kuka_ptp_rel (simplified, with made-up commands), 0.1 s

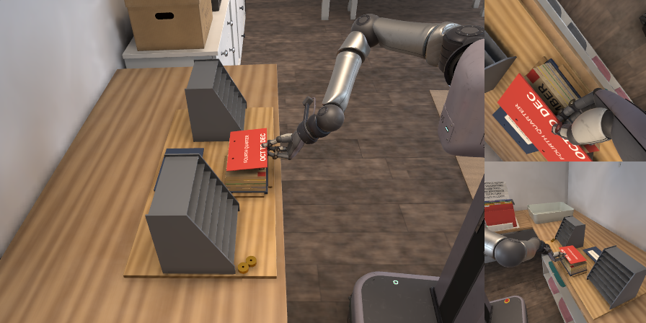R joints 84 51 63 120 15 62 94, 531 -123 867, 100 7 -7, -7 -8 -99, 0, tips 13 35 104, 19 45 105, 4 44 104, -8 32 49. Torso joints 766. Base. Camera 419 772 1561, 15 -76 -64, -99 -15 -6

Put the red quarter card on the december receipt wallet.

PTP_REL {A1 -0.19, A2 -0.19, A3 -0.03, A4 -0.30, A5 -0.16, A6 -0.11, A7 0.13}
